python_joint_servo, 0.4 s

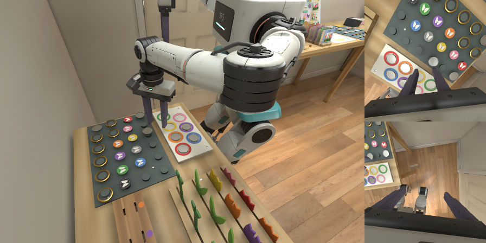R joints 116 40 -88 117 -64 97 -101, 348 -134 1030, 0 0 -100, 0 -100 0, 128. L joints 97 52 -101 115 -88 83 -56, 410 219 856, -1 0 -100, 88 -47 -1, 45. Torso joints 308. Base. Camera 398 703 1285, -12 -74 -67, -99 14 2
right.servo_j([2.026, 0.691, -1.539, 2.043, -1.110, 1.690, -1.755])
right.gripper.move(0.128)
left.servo_j([1.684, 0.907, -1.769, 1.999, -1.542, 1.445, -0.977])
left.gripper.move(0.045)
torso.move(0.308)
base.move(0.000, 0.000, 0.000)

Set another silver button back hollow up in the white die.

left.servo_j([1.651, 0.841, -1.762, 1.843, -1.552, 1.429, -1.064])
